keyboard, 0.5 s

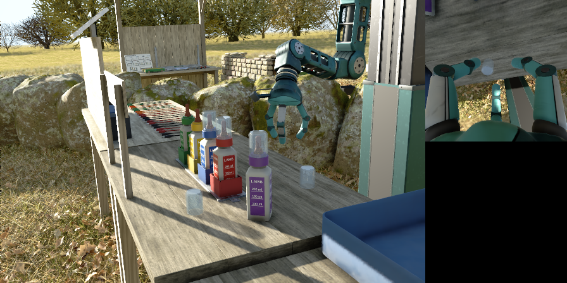R 198 296 1134, 0 100 0, 35 0 94, 66, tips 0 -41 152, 36 21 152, -36 21 153. Base. Camera 1250, -1 26 97, 100 5 0

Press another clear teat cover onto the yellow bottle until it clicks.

> d57 f62 s19 e4
